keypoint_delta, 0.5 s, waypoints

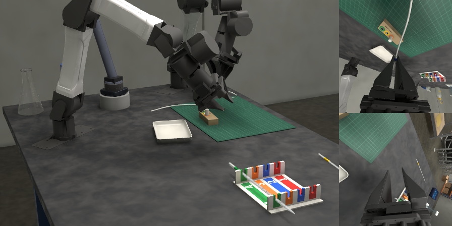R 138 463 1443, 64 77 7, 77 -63 -12, 32. L 135 467 1633, -33 90 -30, 78 8 -62, 8. Camera 581, -1 32 95, 100 2 0

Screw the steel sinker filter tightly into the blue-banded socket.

R468478403424522434440549443 L406487422537510513545513494
